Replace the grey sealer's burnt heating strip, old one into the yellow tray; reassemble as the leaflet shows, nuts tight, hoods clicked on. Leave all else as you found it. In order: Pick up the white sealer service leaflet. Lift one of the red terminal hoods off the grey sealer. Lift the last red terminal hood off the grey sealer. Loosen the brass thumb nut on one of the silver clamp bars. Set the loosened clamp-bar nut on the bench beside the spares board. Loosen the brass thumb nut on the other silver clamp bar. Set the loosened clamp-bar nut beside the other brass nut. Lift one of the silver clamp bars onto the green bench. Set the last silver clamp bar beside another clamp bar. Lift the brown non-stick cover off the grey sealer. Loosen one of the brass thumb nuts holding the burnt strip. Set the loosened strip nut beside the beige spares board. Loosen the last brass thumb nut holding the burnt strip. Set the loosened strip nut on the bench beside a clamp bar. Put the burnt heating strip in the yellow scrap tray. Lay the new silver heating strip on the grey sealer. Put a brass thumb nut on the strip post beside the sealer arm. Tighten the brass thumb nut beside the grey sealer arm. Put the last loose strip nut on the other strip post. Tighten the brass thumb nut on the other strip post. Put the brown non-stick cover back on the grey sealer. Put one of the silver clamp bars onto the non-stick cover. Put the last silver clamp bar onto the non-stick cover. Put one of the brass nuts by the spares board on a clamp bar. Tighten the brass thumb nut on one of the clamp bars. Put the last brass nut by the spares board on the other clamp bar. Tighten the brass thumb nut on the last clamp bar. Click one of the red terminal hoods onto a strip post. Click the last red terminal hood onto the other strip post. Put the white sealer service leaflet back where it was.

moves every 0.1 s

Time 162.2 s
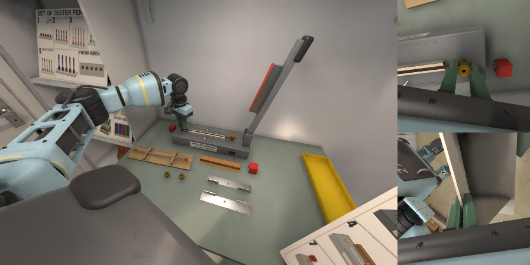C539 R599551233453587484582550528003e622520167 L478601385500600501416499554021e417545338 E537539

L498498499498445500500
L499498498498445500500e499498499
L499498498499444499500
L499498498499444499500
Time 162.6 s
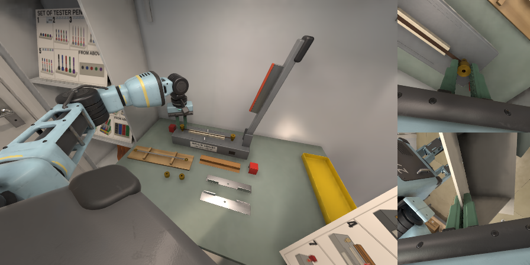C539 R599551233453587484582550528003e622520167 L478601385499600501403499474021e418545338 E537539

L499498498498445499500e498499499
L499498498498445498500
L499498499499445499500
L499498499499445499500
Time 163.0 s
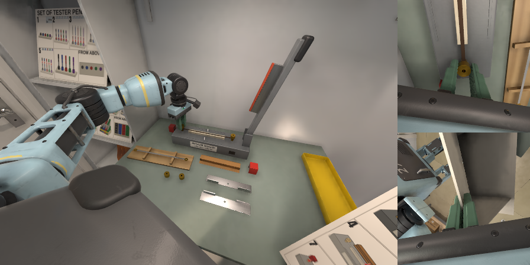C539 R599551233453587484582550528003e622520167 L478601385500600500453500412021e417546338 E537539

L500498499499449499500e498497499
L500498499499456500500
L500498499499473500500
hold
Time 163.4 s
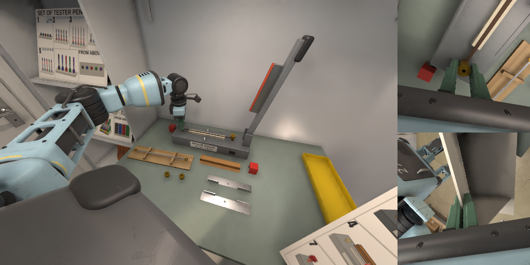C539 R599551233453587484582550528003e622520167 L478601385500600500504500400021e417545338 E537539

L500498499500499500500
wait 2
L500498499500500500510
L500498499500500500508
hold
